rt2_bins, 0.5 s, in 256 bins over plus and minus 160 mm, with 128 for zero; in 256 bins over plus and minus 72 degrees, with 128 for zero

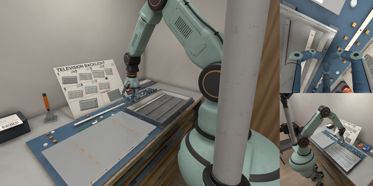R 468 -117 60, 1 2 -100, 99 -11 1, 20, tips 0 -18 133, 16 9 133, -16 9 133. Base. Camera -83 498 440, 58 -73 -37, -78 -62 1

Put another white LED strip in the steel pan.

0 154 181 128 126 128 211 219 128 128 128 128 128 128 128 128 128 128 128 128
